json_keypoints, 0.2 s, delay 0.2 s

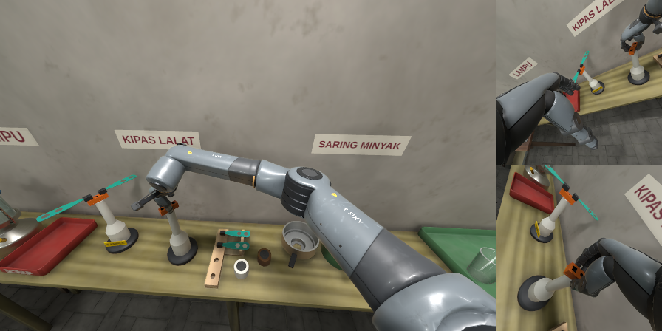R 633 141 268, 10 -9 -99, 84 54 3, 20, tips 17 29 123, 25 66 124, 6 65 124, -14 43 56. L 406 430 454, 0 0 -100, -100 0 0, 96, tips 17 13 122, 29 -106 123, 6 -107 125, -18 -107 121. Base. Camera 137 -24 697, 83 -23 -51, -26 -96 0
{"right": {"points": [621.5, 151.4, 387.1, 616.4, 130.1, 267.4, 649.9, 151.9, 268.8], "thumb": [16.6, 28.8, 123.4], "index": [25.2, 65.6, 124.4], "middle": [5.6, 64.9, 124.4], "ring": [-13.6, 42.8, 56.0]}, "left": {"points": [406.3, 429.8, 573.7, 348.3, 429.8, 453.7, 464.3, 429.7, 453.6], "thumb": [16.8, 12.6, 122.0], "index": [29.1, -106.0, 123.5], "middle": [5.6, -106.9, 124.6], "ring": [-18.0, -107.0, 121.0]}, "base": [0.0, 0.0, 0.000]}

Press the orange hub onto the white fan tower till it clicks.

{"right": {"points": [621.2, 152.2, 403.0, 610.0, 126.4, 283.3, 655.2, 155.7, 284.9], "thumb": [16.5, 22.0, 123.4], "index": [26.2, 71.9, 124.4], "middle": [5.6, 71.6, 124.5], "ring": [-13.6, 41.7, 61.7]}, "left": {"points": [406.4, 430.2, 573.5, 348.4, 430.2, 453.5, 464.4, 430.1, 453.4]}}
